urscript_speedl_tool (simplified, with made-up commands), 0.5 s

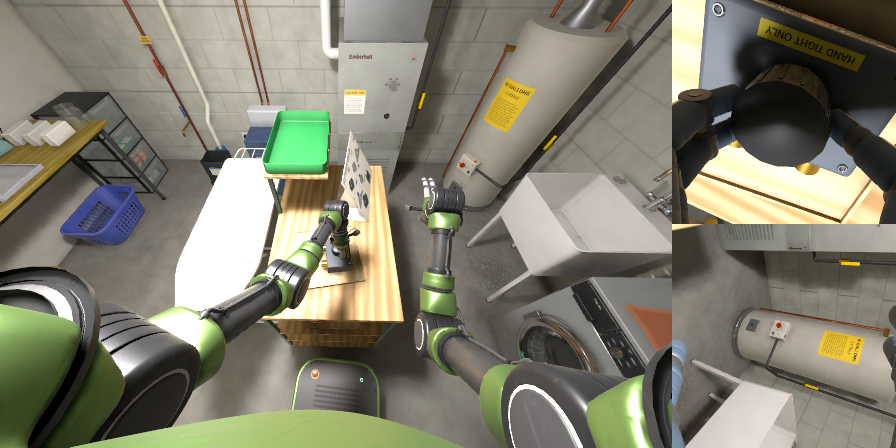R 328 635 566, 14 48 87, 1 -87 48, 126, tips 0 -75 146, 12 74 147, -12 74 147. L 8 871 492, -7 98 18, 30 19 -93, 50, tips 0 34 145, 12 -34 147, -12 -33 146. Base. Camera 973, 0 81 58, 100 0 0

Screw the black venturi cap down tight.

right: speedl(in_tool([0.000, 0.000, 0.000, 0.00, 0.00, 0.00]), a=5)
right: rq_move(0)
right: set_thumb([0.000, 0.000, 0.000])
right: set_index([0.000, 0.000, 0.000])
right: set_middle([0.000, 0.000, 0.000])
left: speedl(in_tool([-0.003, -0.002, 0.002, 0.03, 0.38, 2.02]), a=5)
left: rq_move(183)
left: set_thumb([0.000, 0.000, 0.000])
left: set_index([0.000, 0.000, 0.000])
left: set_middle([0.000, 0.000, 0.000])
set_base([0.000, 0.000, 0.000])
